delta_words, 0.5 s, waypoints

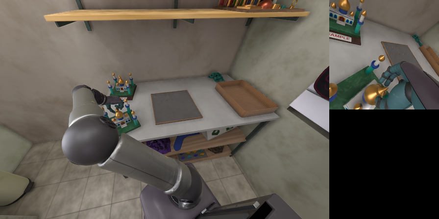R -303 496 497, 1 100 3, 58 -3 82, 30, tips 15 24 124, 24 69 125, 6 69 125, -10 40 66, -22 39 60. Base. Camera 1466, 0 71 71, 100 0 0

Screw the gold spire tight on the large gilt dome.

R down 1 near 2 ccw 61 close 1t500500500i499501500m500500500r500500500l500500500 B500500500
